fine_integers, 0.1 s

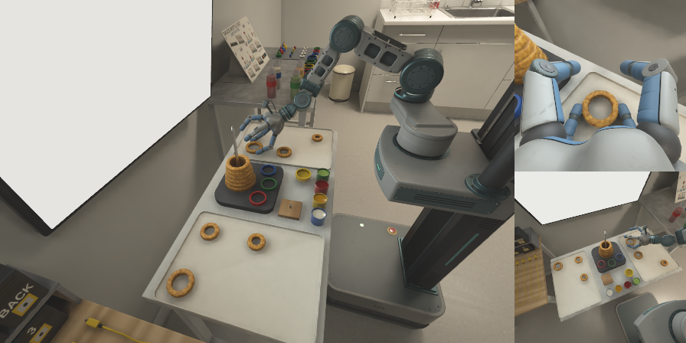R 651 -63 60, 74 48 -47, 10 -77 -62, 101, tips 0 -56 158, 57 0 158, 0 64 157, -64 0 157. Base. Camera 351 716 632, 25 -69 -67, -96 -29 -6
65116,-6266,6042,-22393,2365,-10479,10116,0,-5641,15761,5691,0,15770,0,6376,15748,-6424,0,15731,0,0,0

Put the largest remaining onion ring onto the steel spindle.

65127,-6197,7483,-22387,2312,-10456,8616,0,-5747,15760,5787,0,15771,0,5895,15753,-5979,0,15740,9,0,-4
